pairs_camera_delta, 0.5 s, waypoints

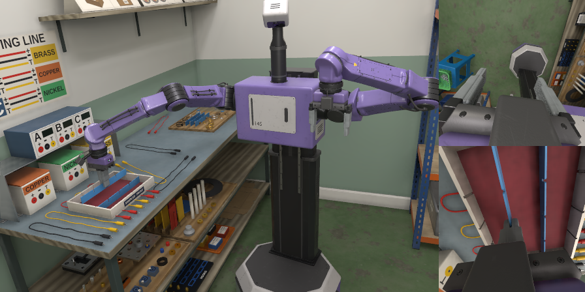R -461 150 1491, 7 93 36, 91 9 -41, 2. L 346 -52 1162, 8 93 37, -85 -13 51, 94. Base. Camera 714, -8 -92 -37

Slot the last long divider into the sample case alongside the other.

R: position x=+1 y=+12 z=+3 rotation rx=+0.8 ry=-0.1 rz=-0.5 grip=-2 | L: position x=+0 y=+0 z=+0 rotation rx=-0.3 ry=+0.0 rz=+0.1 | base forward=+0 left=+0 turn_left=+0.0
